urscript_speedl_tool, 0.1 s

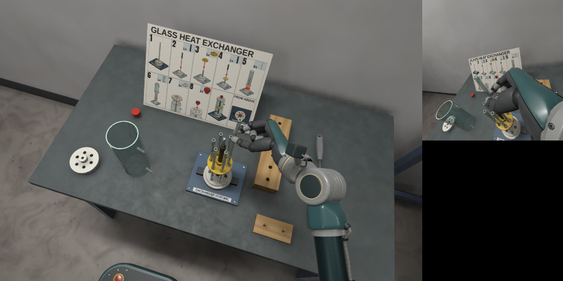R 88 585 314, -83 50 25, 29 1 96, 0, tips 16 36 124, 16 56 125, 6 45 63, -10 43 56, -22 42 51. Base. Camera 918, 4 89 46, 100 -4 0

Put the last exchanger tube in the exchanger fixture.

speedl(in_tool([-0.039, 0.006, 0.015, 0.03, -0.06, 0.06]), a=5)
rq_move(255)
set_thumb([0.000, 0.000, 0.000])
set_index([0.000, 0.000, 0.000])
set_middle([0.000, 0.000, 0.000])
set_ring([0.000, 0.000, 0.000])
set_little([0.000, 0.000, 0.000])
set_base([0.000, 0.000, 0.00])
